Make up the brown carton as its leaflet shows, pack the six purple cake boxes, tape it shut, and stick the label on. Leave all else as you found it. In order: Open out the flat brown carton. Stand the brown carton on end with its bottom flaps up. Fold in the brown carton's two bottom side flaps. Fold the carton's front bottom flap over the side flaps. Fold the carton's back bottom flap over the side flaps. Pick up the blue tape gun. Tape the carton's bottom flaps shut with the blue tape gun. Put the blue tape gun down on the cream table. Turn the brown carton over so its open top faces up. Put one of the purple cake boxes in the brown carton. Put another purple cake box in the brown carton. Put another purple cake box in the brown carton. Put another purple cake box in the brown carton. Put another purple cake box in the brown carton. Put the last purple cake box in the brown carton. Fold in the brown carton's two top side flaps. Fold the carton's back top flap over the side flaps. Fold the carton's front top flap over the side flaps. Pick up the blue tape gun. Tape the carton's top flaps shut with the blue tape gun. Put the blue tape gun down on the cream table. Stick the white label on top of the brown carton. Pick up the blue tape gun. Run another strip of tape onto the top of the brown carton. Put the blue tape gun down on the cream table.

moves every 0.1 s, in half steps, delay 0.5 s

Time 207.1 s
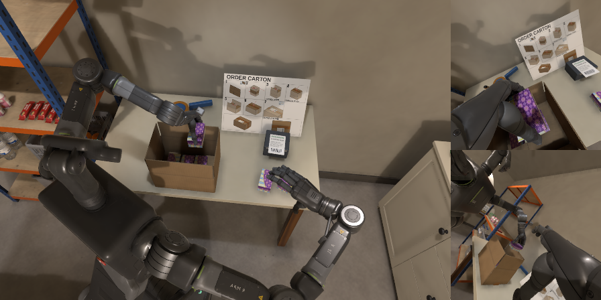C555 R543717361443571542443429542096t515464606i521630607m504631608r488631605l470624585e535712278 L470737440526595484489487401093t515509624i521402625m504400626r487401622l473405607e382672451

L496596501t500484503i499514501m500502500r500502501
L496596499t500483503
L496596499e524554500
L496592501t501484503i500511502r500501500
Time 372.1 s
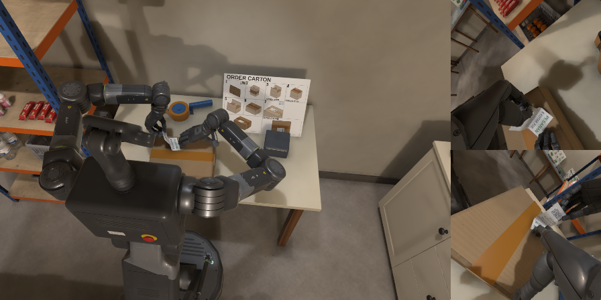C555 R469775451508599514400508496096t515464606i521630607m504631608r487631604l469625583e539739392 L429756458534594492594466503000t515459624i521449626m504449625r488452621l472451609e364689442

R517472495499500498500m498503498 L498466499500504471500
R524472498498500499500m498504497 L504478499499504465500
R530478496496500499500 L508494498498506461500
R536476494494500500500m499502499 L512502497499506459500
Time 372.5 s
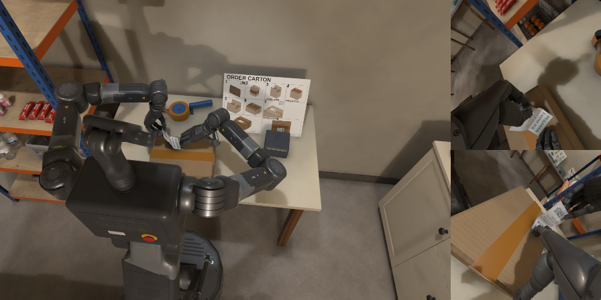C555 R471774451509599514401509496096t515464606i522629608m507626611r487631604l469625583e540738391 L429752458542590492591458502000t515459624i521449626m504449625r488452621l472451609e359688441

R540478493492500500500 L512508497500504461500
R542478493491500498500 L513510494500504461500
R542478493491500498500 L515510494497506459500
R542478493492500500500 L515512494497506459500
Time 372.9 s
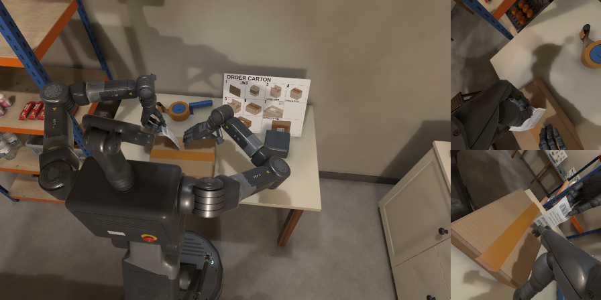C555 R475769450509599513401510496096t515464606i521629607m505629609r487631604l469625583e543735391 L431747458559580491580440500000t515459624i521449626m504449625r488452621l472451609e351688439

R542480495492500500500 L515512496499504459500
R542480493491500498500 L515512496500504461500
R531484494493500498500 L510508497500504469500
R515490496 L503504497
